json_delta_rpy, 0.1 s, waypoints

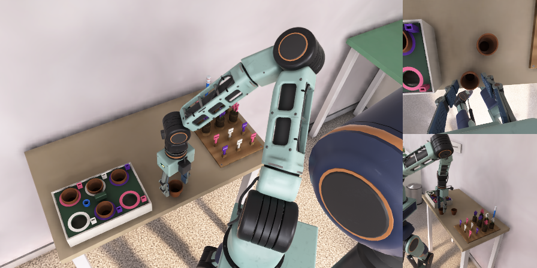R 296 -197 56, 0 0 -100, -53 -85 0, 65. Base. Camera 117 355 1018, 13 -63 -77, -96 -28 7

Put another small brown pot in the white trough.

{"arm": {"position": {"x": -0.1, "y": -0.4, "z": 0.9}, "grip": 0.32}}
